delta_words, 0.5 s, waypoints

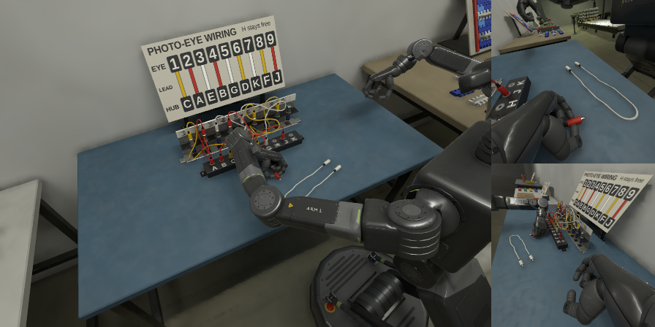R 476 622 875, -15 88 -45, -95 0 32, 9, tips 17 30 106, 18 64 107, 6 44 74, -10 40 66, -21 39 60. L 77 788 637, 22 88 -41, -89 0 -46, 3, tips 18 -33 106, 18 -58 108, 6 -43 74, -10 -40 66, -21 -39 59. Base. Camera 785, -4 74 67, 100 6 0

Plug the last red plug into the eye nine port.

R right 0 tipaway 0t500500500i500499500m500500500r500500500l500500500 L down 2 near 1 tipaway 0 close 3t502486493i503513493m501500495r500500495l501499496 B500500500
